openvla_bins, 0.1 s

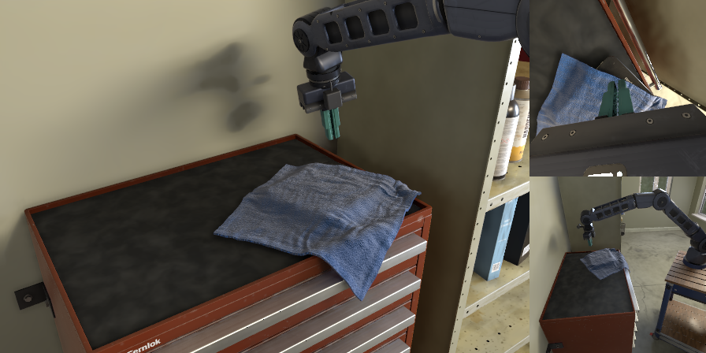R 147 -96 1107, 19 82 54, 95 -30 11, 4. Camera 1496, -2 -89 -46

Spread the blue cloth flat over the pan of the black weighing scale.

117 124 137 127 124 135 0
